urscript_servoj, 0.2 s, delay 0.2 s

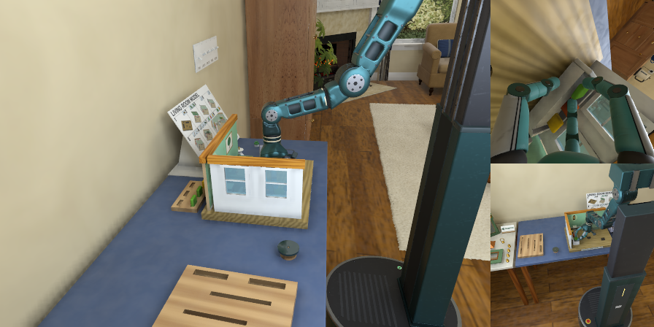R joints -9 20 56 5 -77 -98, 443 169 73, -19 68 -71, -19 69 70, 42, tips 0 -32 152, 24 14 154, -24 14 155. Torso joints 838. Base. Camera 335 1107 631, 19 -87 -44, -98 -19 -5
servoj([-0.1544, 0.3541, 0.9743, 0.0819, -1.3364, -1.7099])
rq_move(183)
set_thumb([0.000, -0.032, 0.152])
set_index([0.024, 0.014, 0.154])
set_middle([-0.024, 0.014, 0.155])
set_torso([0.838])
set_base([0.000, 0.000, 0.0000])

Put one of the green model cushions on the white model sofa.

servoj([-0.1552, 0.3361, 1.0687, 0.0803, -1.4139, -1.7031])
rq_move(189)
set_index([0.021, 0.013, 0.154])
set_middle([-0.022, 0.012, 0.155])
set_base([0.000, 0.000, -0.0001])
